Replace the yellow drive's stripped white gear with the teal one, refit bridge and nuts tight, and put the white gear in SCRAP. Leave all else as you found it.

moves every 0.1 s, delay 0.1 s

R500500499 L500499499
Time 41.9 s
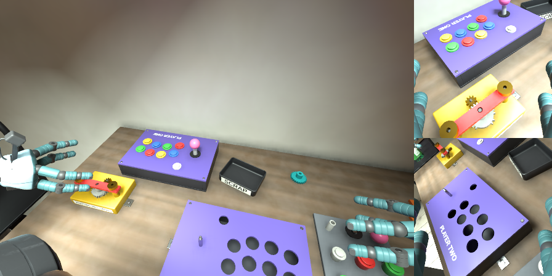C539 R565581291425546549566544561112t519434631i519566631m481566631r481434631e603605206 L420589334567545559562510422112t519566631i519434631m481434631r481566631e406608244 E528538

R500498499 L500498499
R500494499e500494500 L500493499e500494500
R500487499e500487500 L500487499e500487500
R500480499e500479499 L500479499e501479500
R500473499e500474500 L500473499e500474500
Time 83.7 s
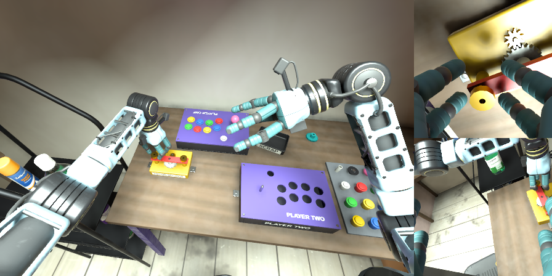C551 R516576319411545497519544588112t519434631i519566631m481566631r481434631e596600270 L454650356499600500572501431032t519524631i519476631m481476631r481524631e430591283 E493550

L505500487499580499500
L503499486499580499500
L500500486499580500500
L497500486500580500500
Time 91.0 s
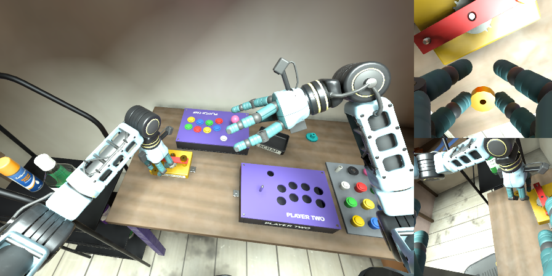C551 R516576319411545497519544588112t519434631i519566631m481566631r481434631e596600270 L460647334499600501569501428019t519517631i519482631m481482631r481519631e417601270 E493550

L509522470499576500500r500484494
L504526475499574500500
L501528479499572499500
L498529483499570499500
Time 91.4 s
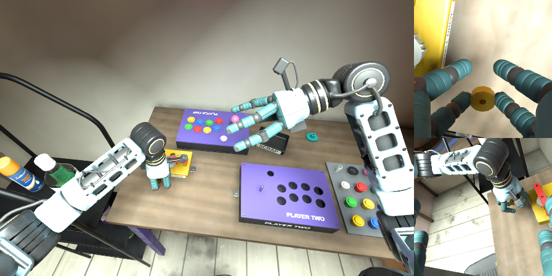C551 R516576319411545497519544588112t519434631i519566631m481566631r481434631e596600270 L463654325499600501495501400019t519517631i519482631m481482631r481518631e411601267 E493550

L496530487499566500500m500516495r500484494
L495528491499552500500
L496524494500536500500
L497519496m500516494r500483494
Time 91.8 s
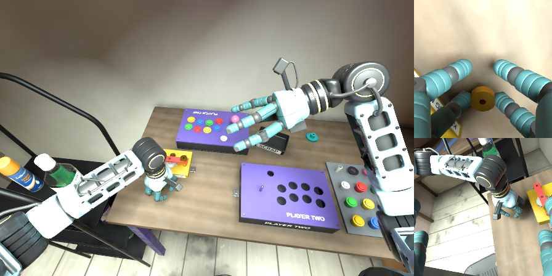C551 R516576319411545497519544588112t519434631i519566631m481566631r481434631e596600270 L462663321500600500434500425019t519517631i519482631m481482632r481518631e409600266 E493550

L498513498500509500500
Lm500517494
L500503499t500507501i500494500m500511495r500489495
L500501499500501500500t500507500m500509495r500491495
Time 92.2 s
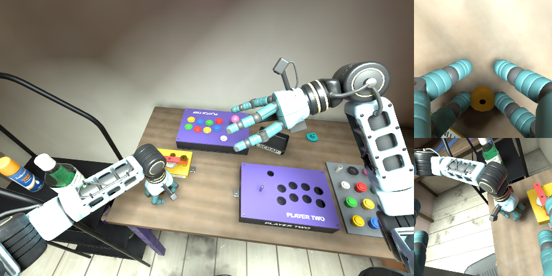C551 R516576319411545497519544588112t519434631i519566631m481566631r481434631e596600270 L461667321500600500426500433019t519517631i519482631m481482632r481518631e409600266 E493550

L500500499500502500500t500506500m500508495r500492495
Li500497500m500507496r500493496
Lm500506497r500494497
Lm500505497r500495497
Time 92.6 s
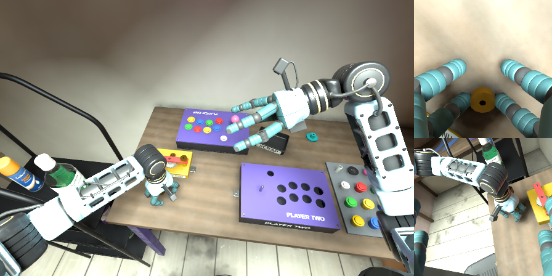C551 R516577319411545497519544588112t519434631i519566631m481566631r481434631e596600270 L461667321500600500425499434032t519524631i519476631m481481630r481519630e409600266 E493550

Lm500504498r500496498
Lm500503499r500497499
Lm500502500r500498500
L500498499m500501500
L500492499m500501500r500499500
L499484498500501500500m500500501r500500501e494493503
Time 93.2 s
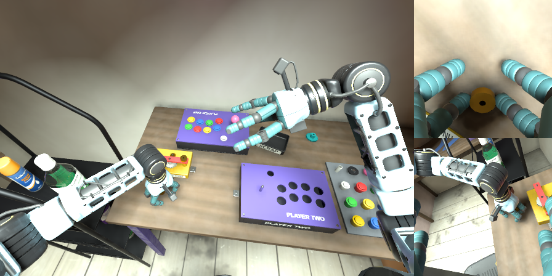C551 R516577319411545497519544588112t519434631i519566631m481566631r481434631e596600270 L461667321500600500425500434033t519524631i519476631m481480630r481520629e409600266 E493550

L498475498500509500500m500499501r500501501
L497468497500519500500r500501501
L495463498500535500500m500497501r500503501
L494461498500549500500m500497501r500504501
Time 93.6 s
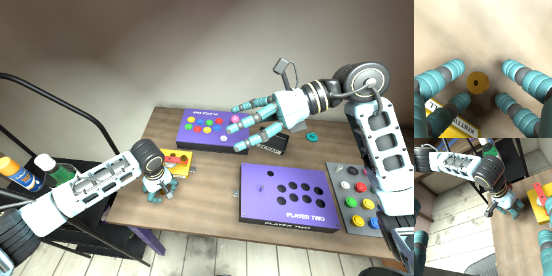C551 R516577319411545497519544588112t519434631i519566631m481566631r481434631e596600270 L461658320500600500415500448033t519524631i519476631m481479631r481521631e406596268 E493550

L496462503500559500500
L499465509499565500500m500498500
L504471518499569500500
L508478525499572500500
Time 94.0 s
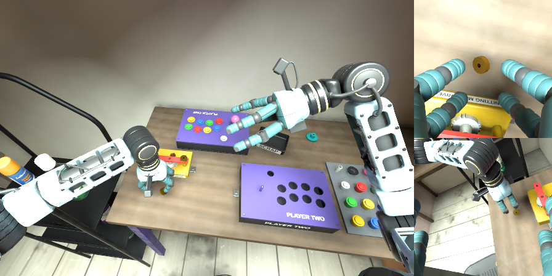C551 R516577319411545497519544588112t519434631i519566631m481566631r481434631e596600271 L460647323500600500401500511033t519524631i519476631m481476631r481524631e403589272 E493550

L511486531500573500500
L514492536500573500500
L517496538501573500500
L519498540501573500500
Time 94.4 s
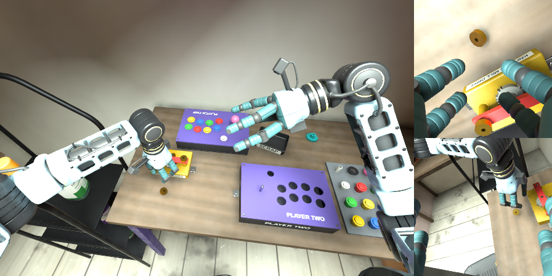C551 R516577319411546497519544588112t519434631i519566631m481566631r481434631e596600270 L464644333500600499438500578033t519524631i519476631m481476631r481524631e410584280 E493550

L520499540501572500500
L521500540501570500500
L520502536501567500500
L518504530501562499500
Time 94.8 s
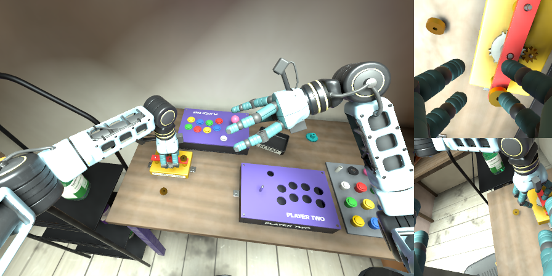C551 R516577319411546497519544588112t519434631i519566631m481566631r481434631e596600270 L471644346500600499509501600033t519524631i519476631m481476631r481524631e422579287 E493550

L512504519501545500500
hold
L502501503501511500500
hold
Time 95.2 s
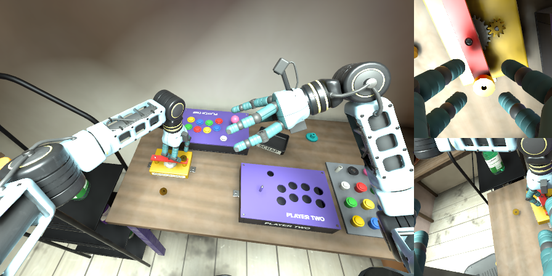C551 R516577319411545497519544588112t519434631i519566631m481566631r481434631e596600270 L474645351499600499546501589033t519524631i519476631m481476631r481524631e429578290 E493550

hold
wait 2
L499502499
L499505499
L499507499
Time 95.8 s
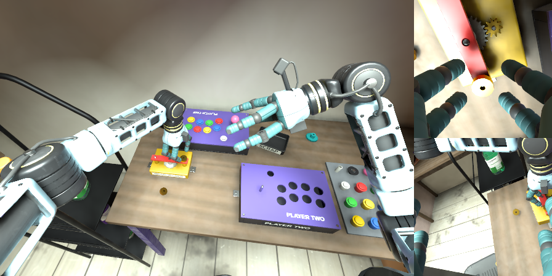C551 R516577319411545497519544588112t519434631i519566631m481566631r481434631e596600270 L474646351500600500547500588033t519524631i519476631m481476631r481524631e430578290 E493550

L499509498
L499509498
L499509498
L499509498
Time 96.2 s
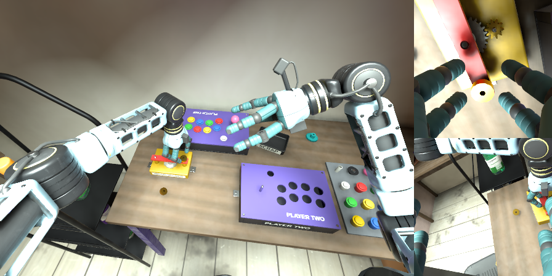C551 R516577319411545497519544588112t519434631i519566631m481566631r481434631e596600270 L474649351500600500547500589033t519524631i519476631m481476631r481524631e431579289 E493550

L500508499t500495500i500506500m500505500r500495500
L499506499500499500500
L499503498500494500500t500495500i500506500m500505500r500495500
L498501494500474500500t500496499i500507498m500506498r500493498
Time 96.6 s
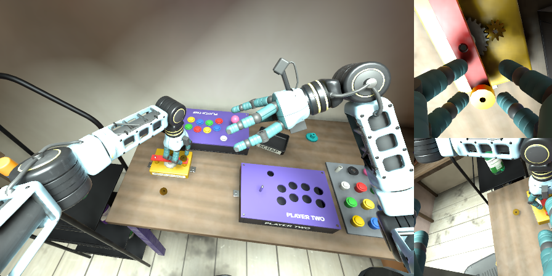C551 R516577319411545497519544588112t519434631i519566631m481566631r481434631e596600270 L474651351500600500546501589024t519520631i519480631m481479631r481520631e432580289 E493550

L497500491501452500500t500486495i500521491m500521492r500478491e490503497
L498499488501434500500t500479490i500532482m500533482r500467482
L500499486500425500500t500482491m500533482r500467482
L503499486500421500500t500509504i500486506m500501501r500500501
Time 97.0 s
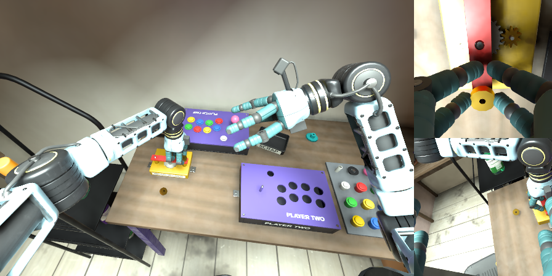C551 R516576319411545497519544588112t519434631i519566631m481566631r481434631e596600270 L474651349500600500499500600000t519508627i519497625m481482630r481517630e428582288 E493550

L505499487500420500500t500510505i500484506
L507499489500420500500
L509500491500419500500
L511500493500419500500i500497501m500503500r500497499e508508497
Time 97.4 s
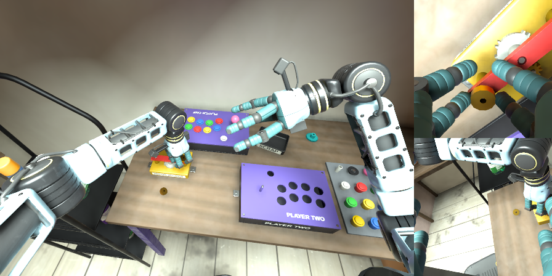C551 R516576319411545497519544588112t519434631i519566631m481566631r481434631e596600270 L475651345500600500424500565017t519517631i519484630m481481632r481520632e428585286 E493550

L512500496500419500500i500500501r500496499e511507497
L512500498500420500500m500504499e514506499
L512499501500420499500r500495499e517506499
L511500504500420500500m500505499e519505498
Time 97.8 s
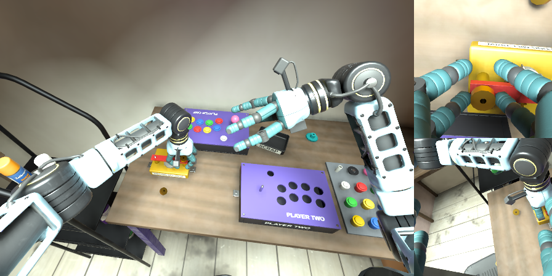C551 R516576319411545497519544588112t519434631i519566631m481566631r481434631e596600270 L479651344500600500401499484019t519518631i519483631m481481632r481520632e431587285 E493550

L510499506500419500500e521503500
L507499508500419500500m500505498r500494498
L505500509501419500500m500505498r500493498
L503500510501420500500m500506498
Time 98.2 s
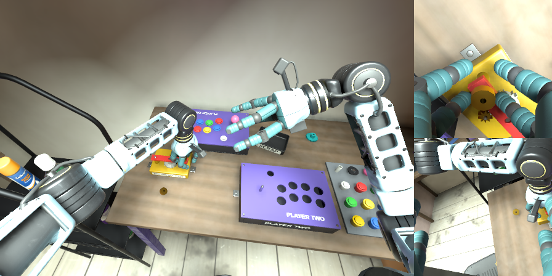C551 R516576319411545497519544588112t519434631i519566631m481566631r481434631e596600270 L482651347500600499449499414019t519518631i519483631m481481632r481520632e438588285 E493550

L501500511501420500500m500506498r500493498
L498499511501420500500
L495499510501420500500r500492498
L492499509501420500500m500507498
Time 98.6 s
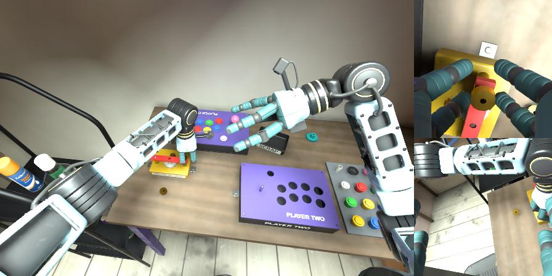C551 R516576319411545497519544588112t519434631i519566631m481566631r481434631e596600270 L483651350500600500532500405019t519518631i519483631m481481632r481519632e443588285 E493550

L490499508500420500500m500507497r500492497e507496502
L489500505500419500500m500508497r500491497e504498501
L488499503500419501500e501499500
L487499500500419501500r500491497
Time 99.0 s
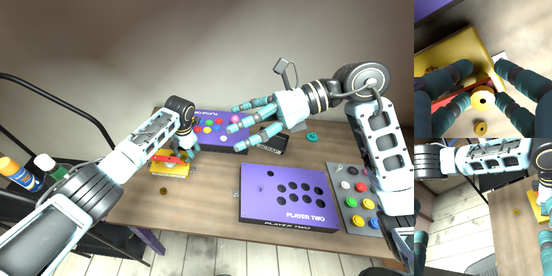C551 R516576319411545497519544588112t519434631i519566631m481566631r481434631e596600270 L480651353500600499593500463019t519518631i519483631m481481631r481519631e444588285 E493550

L487499498500420501500m500509497r500491497
L487499495501420500500
L488499493501424500500t500505500i500494500m500504498r500497498
L491499493500442500500t500507500i500493500m500502498r500499498
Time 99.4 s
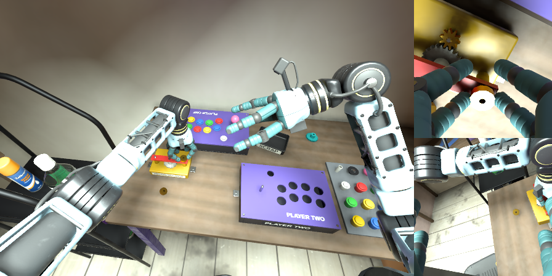C551 R516576319411545497519544588112t519434631i519566631m481566631r481434631e596600270 L476651353500600500589500546019t519518631i519483631m481481631r481518631e443592283 E493550

L494499495500464500500m500501498r500500498
Lm500500498r500500498
Lm500499499r500500499
Lm500499499r500501499
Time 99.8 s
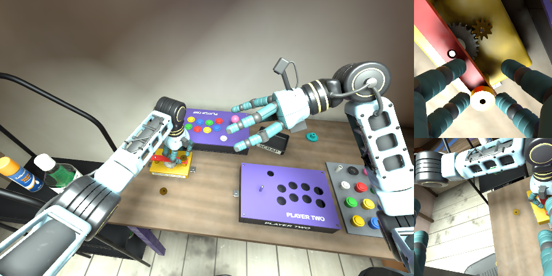C551 R516576319411545497519544588112t519434631i519566631m481566631r481434631e596600270 L474651352500600500563500578032t519524631i519476631m481479630r481521630e442594282 E493550

Lm500499500r500501500
Lm500498501r500502501
Lm500497502r500503502
hold
L500500499500501500500
L500500499500506500500
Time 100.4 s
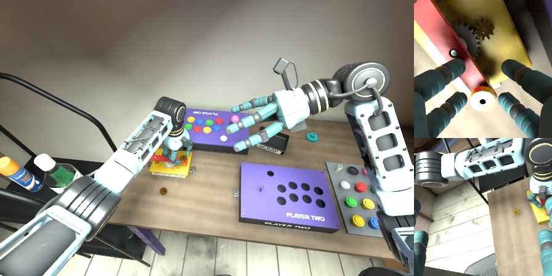C551 R516576319411545497519544588112t519434631i519566631m481566631r481434631e596600270 L474651352500600500563500578032t519525631i519476631m481476631r481524631e443593282 E493550

L503499501500526500500
L506499503500549500500
L509499504500567500500
L510499503500576500500
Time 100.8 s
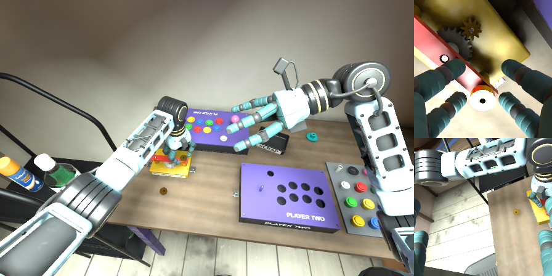C551 R516576319411545497519544588112t519434631i519566631m481566631r481434631e596600270 L476651353500600500588500547032t519525631i519476631m481475631r481524631e444591283 E493550

L511499501500579500500
L511499498500580500500e502489507
L511499496500580499500e499491504
L509499493500580499500
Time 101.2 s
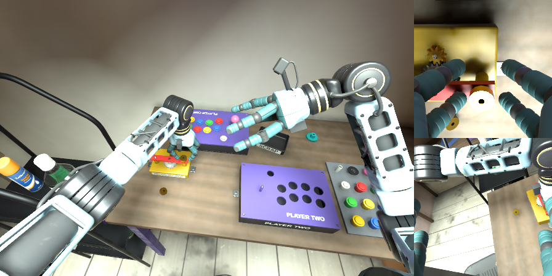C551 R516576319411545497519544588112t519434631i519566631m481566631r481434631e596600270 L480651353499600500594501465033t519525631i519476631m481475631r481524631e445588285 E493550

L508499491500581499500
L507499489500581499500
L504499487500581500500
L502499486500580500500
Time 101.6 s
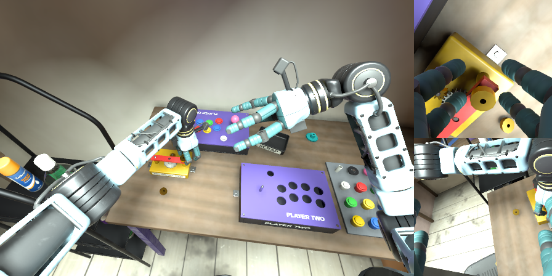C551 R516576319411545497519544588112t519434631i519566631m481566631r481434631e596600270 L483651350500600500533500406033t519525631i519476631m481475631r481524631e442588285 E493550

L499500486500580500500
L497500486499581500500e482497501
L494500487499581500500
L492499488499581500500
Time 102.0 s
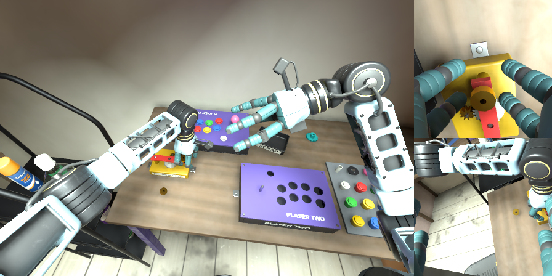C551 R516576319411545497519544588112t519434631i519566631m481566631r481434631e596600270 L482651347499600501449500414033t519525631i519476631m481475631r481524631e436588285 E493550

L489499490499580500500
L488499492499580500500
L487499495499580500500
L487500498499581500500
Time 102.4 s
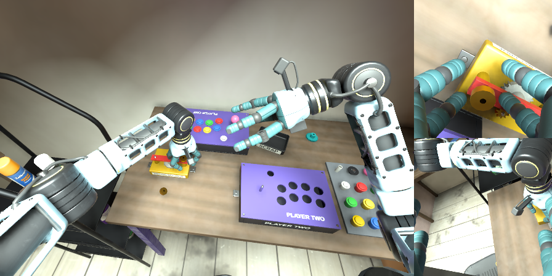C551 R516576319411545497519544588112t519434631i519566631m481566631r481434631e596600270 L479651344500600500402500482033t519525631i519476631m481475631r481524631e430587285 E493550

L487500501500581500500
L487500503500581500500
L489499505500581500500
L490499508500581500500
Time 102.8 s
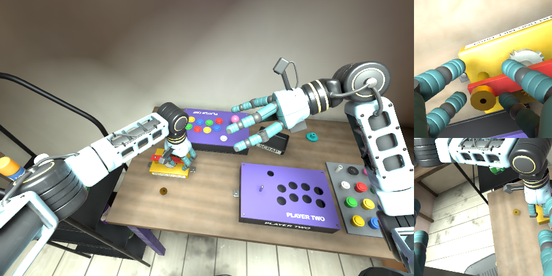C551 R516576319411545497519544588112t519434631i519566631m481566631r481434631e596600270 L475651345500600500423500564033t519525631i519476631m481475631r481524631e427585286 E493550

L493499510500581500500e504486508
L495499511500580500500
L498499511500580500500
L500499510500576500500t500494500i500506500m500506500r500494500
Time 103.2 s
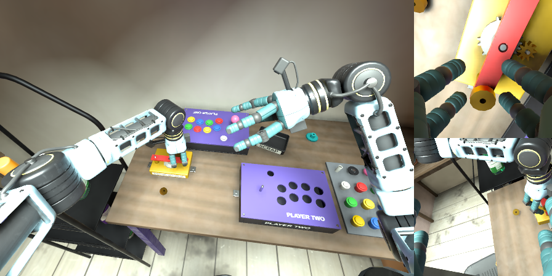C551 R516576319411545497519544588112t519434631i519566631m481566631r481434631e596600270 L474651349500600500499500600033t519525631i519476631m481475631r481524631e429581288 E493550

L501499507500556500500
L500499503501528500500t500494500i500506500m500506500r500494500
L499499497501489500500t500495498i500507498m500507498r500493498
L498499492501457500500t500490496i500516494m500516494r500483494
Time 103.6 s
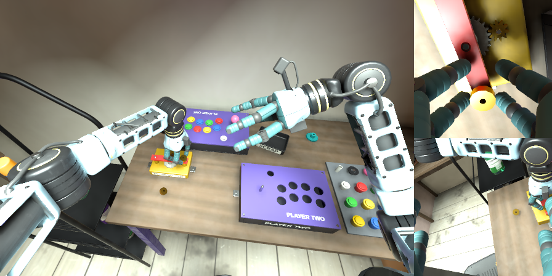C551 R516576319411545497519544588112t519434631i519566631m481566631r481434631e596600270 L474651351500600500540500592019t519517631i519483631m481480632r481519631e431580289 E493550

L498499488500435500500t500499500i500499500m500503499r500498499
L499499487500425500500t500503502i500496502m500502500r500498500e491507494
L502499486500422500500t500505502e494507495
L505499487500421500500m500503500e497507496
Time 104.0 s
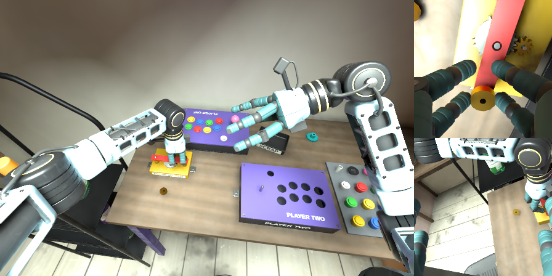C551 R516576319411545497519544588112t519434631i519566631m481566631r481434631e596600270 L474651347500600500468500595016t519517631i519484631m481481632r481520632e428582287 E493550

L507499489500420500500r500496499
L509499491500419500500i500499500m500504499
L510499493500419500500r500495499
L511500495500420499500r500494499
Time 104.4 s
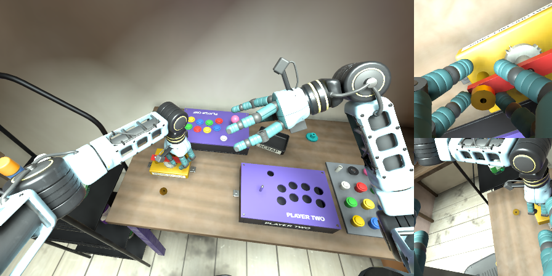C551 R516576319411545497519544588112t519434631i519566631m481566631r481434631e596600270 L477651345499600500407499538018t519518631i519483631m481481632r481520632e428585286 E493550

L512499498500420499500
L512500500500420500500m500505498r500494498
L511500503500420500500
L510500505500420500500r500493498e520502501
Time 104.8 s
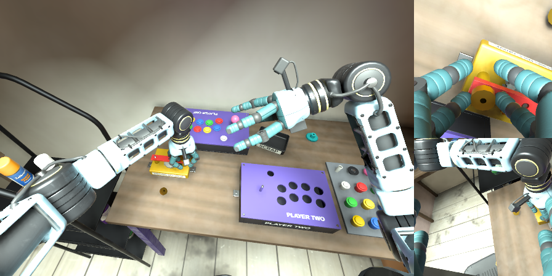C551 R516576319411546497519544588112t519434631i519566631m481566631r481434631e596600270 L480651345500600500411500454019t519518631i519483631m481481631r481519632e433588285 E493550

L508499507501420500500m500506498r500493498
L506499509501419500500
L504499510501420500500r500493498
L501499511500420500500m500507498r500492497
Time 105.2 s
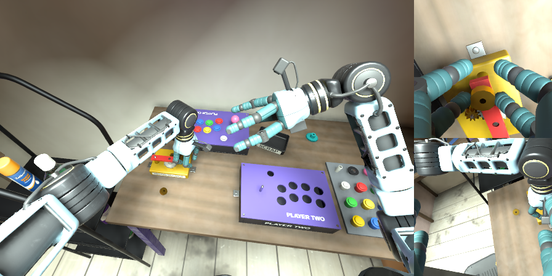C551 R516576319411545497519544588112t519434631i519566631m481566631r481434631e596600270 L483651348500600500477500403019t519518631i519483631m481481631r481519632e439588285 E493550

L498499511500420500500
L496499510501420500500
L493499509501420500500m500508498
L491499508501420500500r500492497e507497501
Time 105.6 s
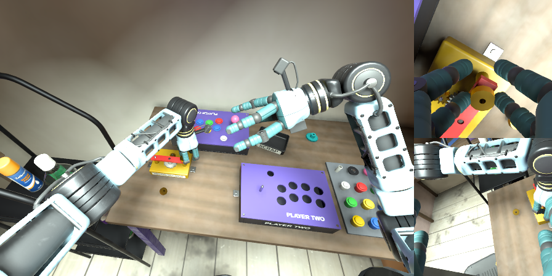C551 R516576319411545497519544588112t519434631i519566631m481566631r481434631e596600270 L482651351500600499559499419019t519518631i519483631m481481631r481518631e444588285 E493550

L489499506501419500500m500509498e503498501
L488499504500419501500
L487499501500420501500r500492498
L487499498500420500500m500510497
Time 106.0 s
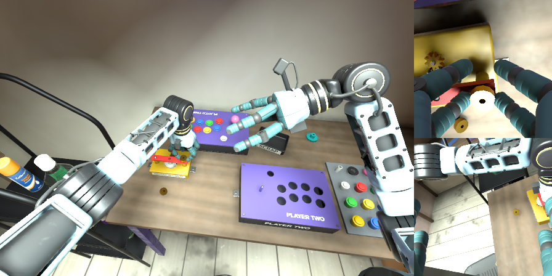C551 R516577319411545497519544588112t519434631i519566631m481566631r481434631e596600270 L479651353500600499600500492019t519518631i519483631m481481632r481518631e444588285 E493550

L487499495501420500500
L488499493501423500500t500506500i500494500m500504497r500497498
L491499493500442500500t500507500i500493500m500503497r500500498
L494499495500465500500m500502498r500500498
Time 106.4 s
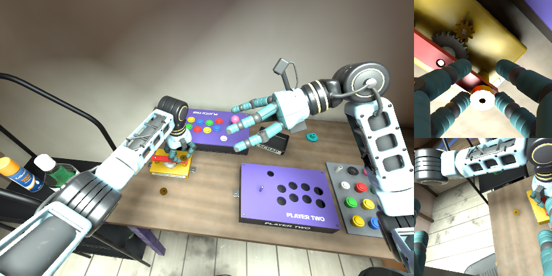C551 R516577319411545497519544588112t519434631i519566631m481566631r481434631e596600270 L475651352500600500575500566027t519522631i519479631m481481631r481519631e443593282 E493550

L497499497m500501498r500500498
L499499498500494501500m500500499r500501499
Lm500499499
Lm500499500r500502500
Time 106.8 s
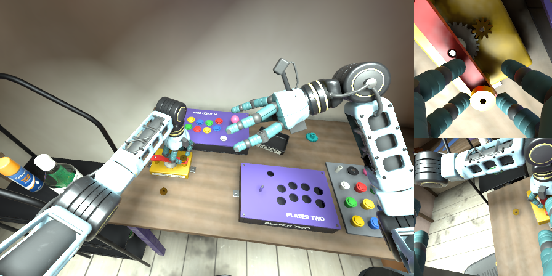C551 R516577319411545497519544588112t519434631i519566631m481566631r481434631e596600270 L475651352500600500565500576032t519524631i519476631m481479630r481521630e443593282 E493550

Lm500499500r500503501
Lm500498501
Lm500497501r500502501
L499500499500501500500
L499500499500506500500m500498501
L502499501500526499500
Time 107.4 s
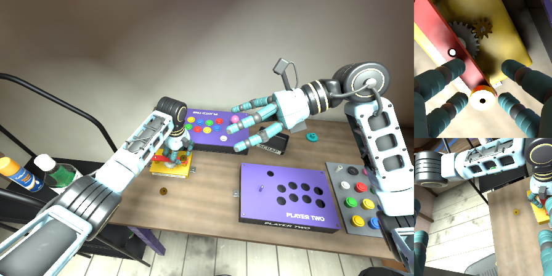C551 R516577319411545497519544588112t519434631i519566631m481566631r481434631e596600270 L475651352499600500565500576033t519524631i519476631m481476630r481524631e443593282 E493550

L506499503500549499500
L509499504500566500500e503485510
L510499503500575500500e504484510
L511499501500578500500e503486508
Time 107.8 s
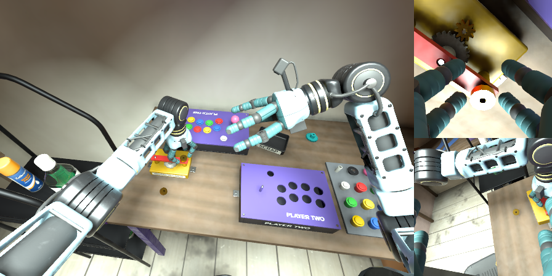C551 R516577319411545497519544588112t519434631i519566631m481566631r481434631e596600270 L477651353500600500593500536033t519525631i519476631m481475631r481524631e444590284 E493550

L511499498500580499500
L511499495500580499500
L509499493500580499500
L508499491500580500500
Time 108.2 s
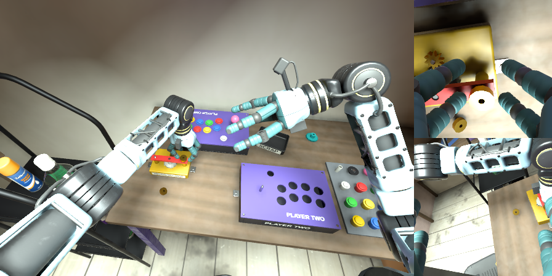C551 R516576319411545497519544588112t519434631i519566631m481566631r481434631e596600270 L481651353500600500588500453033t519525631i519476631m481475631r481524631e444588285 E493550

L506499489500580500500
L504499487500580500500
L502499486500581499500
L499500486499581500500e483498500
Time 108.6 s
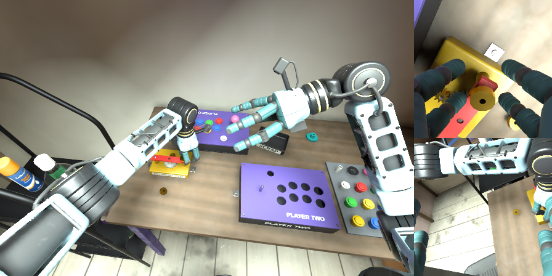C551 R516576319411545497519544588112t519434631i519566631m481566631r481434631e596600270 L483651350499600500522501402033t519525631i519476631m481475631r481524631e441589285 E493550

L497500486499581500500
L494500487499580500500
L491500488499580500500
L489499490499580500500
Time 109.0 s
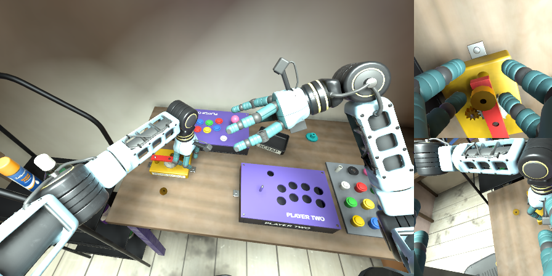C551 R516576319411545497519544588112t519434631i519566631m481566631r481434631e596600270 L482651346500600500439500421033t519525631i519476631m481475631r481524631e435588285 E493550

L488499493499580500500
L487499495499580500500
L487499498500580500500
L487500501500580500500
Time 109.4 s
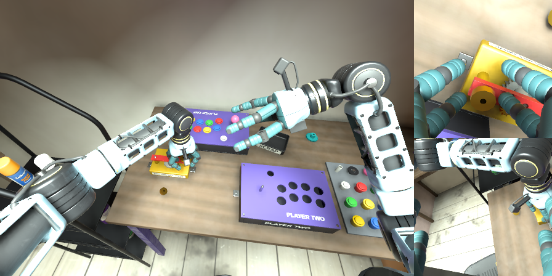C551 R516576319411545497519544588112t519434631i519566631m481566631r481434631e596600270 L479651344500600500400500494033t519525631i519476631m481475631r481524631e429587285 E493550

L487499504500580500500e492487505
L489499506499581500500
L490499508500581500500
L493499509500581500500
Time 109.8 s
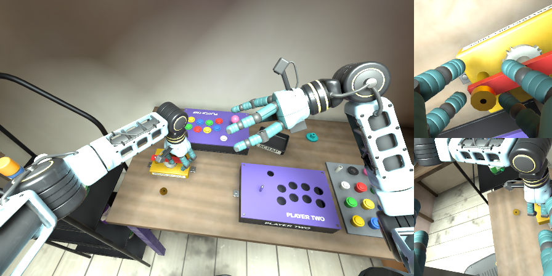C551 R516577319411545497519544588112t519434631i519566631m481566631r481434631e596600270 L475651346500600500431500572033t519525631i519476631m481475631r481524631e427583287 E493550

L495499511500580500500
L498499511500580500500
L500499511500576500500t500495500i500506500m500505500r500496501
L501499508500556500500
